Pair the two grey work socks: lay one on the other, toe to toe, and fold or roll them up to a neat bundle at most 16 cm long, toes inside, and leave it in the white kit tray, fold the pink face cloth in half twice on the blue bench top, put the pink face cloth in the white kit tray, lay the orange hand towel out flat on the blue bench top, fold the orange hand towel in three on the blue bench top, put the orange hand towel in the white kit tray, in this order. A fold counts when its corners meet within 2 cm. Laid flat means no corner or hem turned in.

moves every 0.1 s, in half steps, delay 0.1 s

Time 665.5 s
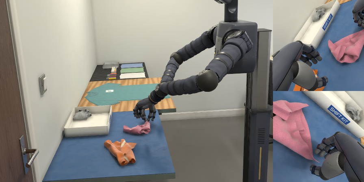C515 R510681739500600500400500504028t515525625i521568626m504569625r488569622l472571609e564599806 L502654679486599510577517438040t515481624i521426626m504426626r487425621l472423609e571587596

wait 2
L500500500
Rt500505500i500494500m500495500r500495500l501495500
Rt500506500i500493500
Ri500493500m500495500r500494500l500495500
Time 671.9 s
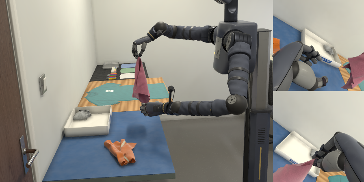C515 R497580739475597498404475490000t514539626i520550626m504548625r487547622l472548609e559553819 L510639688480520596598500520040t515481624i521426626m504426626r487425621l472423609e604616598

hold
hold
hold
hold
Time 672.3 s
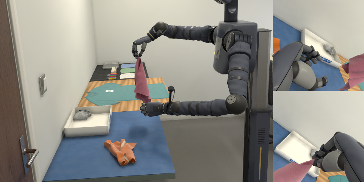C515 R497580739475597498404475490000t514539626i520550626m504548625r487547622l472548609e559553819 L509639688480520596598500520040t515481624i521426626m504426626r487425621l472423609e603615598

hold
hold
hold
hold
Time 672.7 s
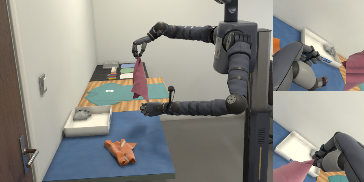C515 R497580739475597498404475490000t514539626i520550626m504548625r487547622l472548609e559553819 L509639688480520596598500520040t515481624i521426626m504426626r487425621l472423609e603615598

hold
hold
hold
hold
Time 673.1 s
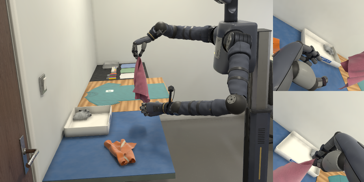C515 R497580739475597498404475490000t514539626i520550626m504548625r487547622l472548609e559553819 L509639688480520596598500520040t515481624i521426626m504426626r487425621l472423609e603615598

hold
hold
hold
hold
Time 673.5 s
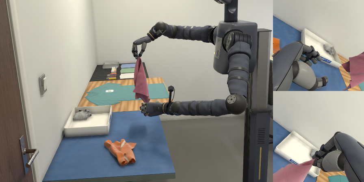C515 R497580739475597498404475490000t514539626i520550626m504548625r487547622l472548609e559553819 L509639688480520596598500520040t515481624i521426626m504426626r487425621l472423609e603615598

hold
hold
hold
hold
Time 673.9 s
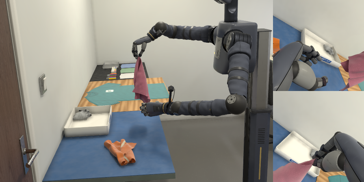C515 R497580739475597498404475490000t514539626i520550626m504548625r487547622l472548609e559553819 L509639688480520596598500520040t515481624i521426626m504426626r487425621l472423609e603615598

hold
hold
hold
hold
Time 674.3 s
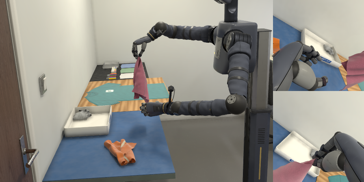C515 R497580739475597498404475490000t514539626i520550626m504548625r487547622l472548609e559553819 L509639688480520596598500520040t515481624i521426626m504426626r487425621l472423609e603615598

hold
hold
hold
hold
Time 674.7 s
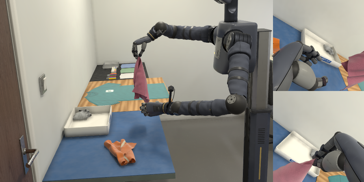C515 R497580739475597498404475490000t514539626i520550626m504548625r487547622l472548609e559553819 L509639688480520596598500520040t515481624i521426626m504426626r487425621l472423609e603615598

hold
hold
hold
hold
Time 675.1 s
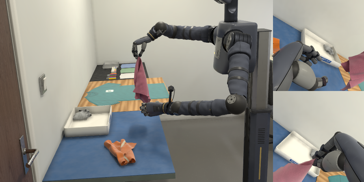C515 R497580739475597498404475490000t514539626i520550626m504548625r487547622l472548609e559553819 L509639688480520596598500520040t515481624i521426626m504426626r487425621l472423609e603615598

hold
hold
hold
hold
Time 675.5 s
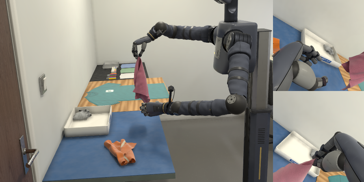C515 R497580739475597498404475490000t514539626i520550626m504548625r487547622l472548609e559553819 L509639688480520596598500520040t515481624i521426626m504426626r487425621l472423609e603615598

hold
hold
hold
hold
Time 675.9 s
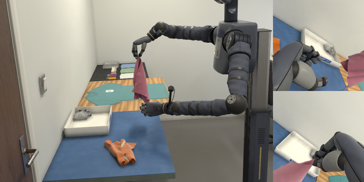C515 R497580739475597498404475490000t514539626i520550626m504548625r487547622l472548609e559553819 L509639688480520596598500520040t515481624i521426626m504426626r487425621l472423609e603615598

hold
hold
hold
hold
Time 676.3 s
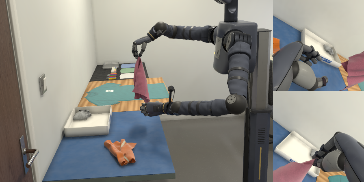C515 R497580739475597498404475490000t514539626i520550626m504548625r487547622l472548609e559553819 L509639688480520596598500520040t515481624i521426626m504426626r487425621l472423609e603615598

hold
hold
hold
hold
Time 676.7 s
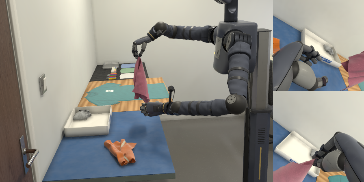C515 R497580739475597498404475490000t514539626i520550626m504548625r487547622l472548609e559553819 L509639688480520596598500520040t515481624i521426626m504426626r487425621l472423609e603615598

hold
hold
hold
hold
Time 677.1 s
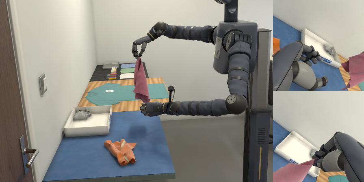C515 R497580739475597498404475490000t514539626i520550626m504548625r487547622l472548609e559553819 L509639688480520596598500520040t515481624i521426626m504426626r487425621l472423609e603615598

hold
hold
hold
hold
hold
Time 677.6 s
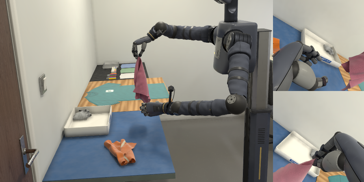C515 R497580739475597498404475490000t514539626i520550626m504548625r487547622l472548609e559553819 L509639688480520596598500520040t515481624i521426626m504426626r487425621l472423609e603615598

hold
hold
hold
hold
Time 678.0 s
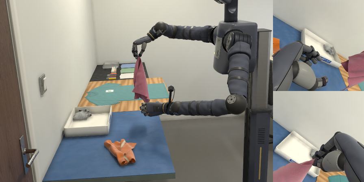C515 R497580739475597498404475490000t514539626i520550626m504548625r487547622l472548609e559553819 L509639688480520596598500520040t515481624i521426626m504426626r487425621l472423609e603615598

hold
L486492508500508500500e447458480
L470482512500514500500e401418467
L457476510500518500500e390406478
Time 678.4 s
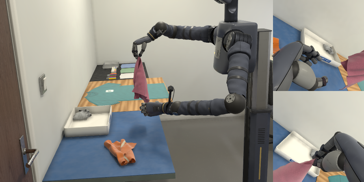C515 R498580739475597498404474490000t514539626i520550626m504548625r487547622l472548609e559553819 L508638690484520597599500516040t515481624i521426626m504426626r487425621l472423609e593607595

L454478510500520500500e399412494
L452472511500522500500e404416509
L450470515498524499500
L451470516498522499500
